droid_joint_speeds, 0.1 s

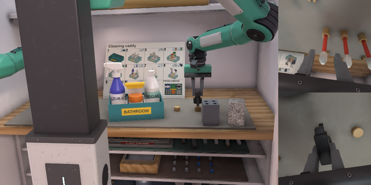R joints 22 46 -49 92 47 -76 34, 496 -339 891, 0 0 -100, -1 100 0, 21. L joints -3 18 -17 109 9 -76 19, 504 231 944, 43 -3 -90, 6 100 0, 40. Torso joints 909. Base. Camera -858 -316 1287, 95 16 -28, 15 -99 -5

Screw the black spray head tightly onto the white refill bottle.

[0.29, 0.08, -0.20, 0.39, 0.09, -0.40, -0.69, 1.00, 0.00, 0.00, 0.00, -0.01, 0.01, 0.00, 0.00, 0.64, -0.001, 0.000, 0.000, 0.00]
